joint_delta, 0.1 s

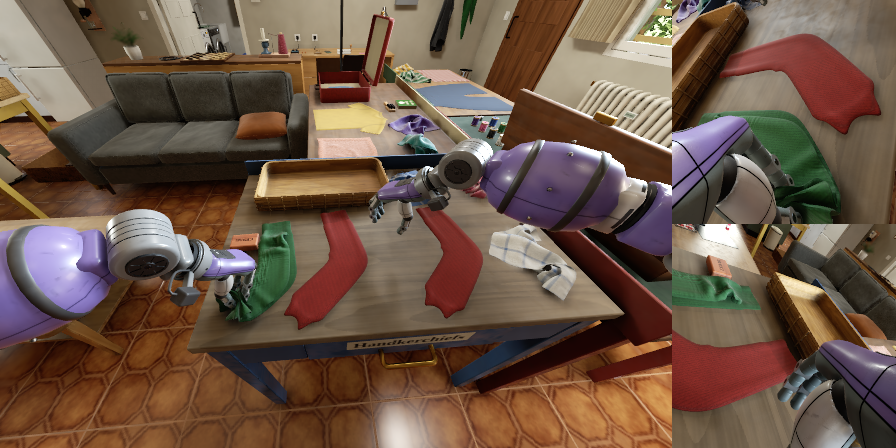R joints 104 55 -82 99 81 -50 -2, 562 -169 878, 0 0 -100, 70 71 0, 53, tips 15 13 124, 21 80 125, 4 81 125, -13 80 122. L joints 91 63 -77 125 64 -64 22, 418 172 833, -17 15 -97, -73 65 23, 7, tips 14 -30 125, 22 -51 126, 4 -52 126, -12 -48 122. Torso joints 386. Base. Head -5 45. Camera 181 -7 1268, 70 -6 -71, -9 -100 0

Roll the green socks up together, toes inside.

R500500500500500500500499t500500500i500500500m500500500r500500500 L537436493451546398497493t503478493i498512495m500508496r499500499 B500500500 E500501
